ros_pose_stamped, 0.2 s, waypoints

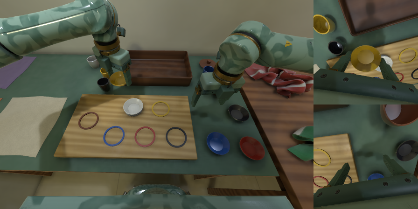R 441 -184 83, 0 1 -100, 9 -100 -1, 94. L 535 142 109, 1 0 -100, -50 -86 -1, 76. Base. Head 0 56. Camera 192 0 438, 56 0 -83, 0 -100 0
right_pose: {position: {x: 0.4415, y: -0.1842, z: 0.0833}, orientation: {x: -0.999, y: -0.044, z: -0.001, w: 0.007}}
right_gripper: {position: 0.0939}
left_pose: {position: {x: 0.5351, y: 0.1422, z: 0.1087}, orientation: {x: -0.965, y: 0.261, z: -0.004, w: 0.003}}
left_gripper: {position: 0.0759}
base: {forward: 0.0000, left: 0.0000, turn_left: 0.000}
head: {pan: 0.000, tilt: 0.978}

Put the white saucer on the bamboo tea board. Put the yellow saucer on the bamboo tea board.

right_pose: {position: {x: 0.4397, y: -0.2366, z: 0.0834}, orientation: {x: -1.000, y: -0.027, z: 0.002, w: 0.003}}
left_pose: {position: {x: 0.5119, y: 0.0976, z: 0.1092}, orientation: {x: -0.965, y: 0.261, z: -0.003, w: 0.000}}
left_gripper: {position: 0.0722}
base: {forward: 0.0002, left: 0.0000, turn_left: 0.000}
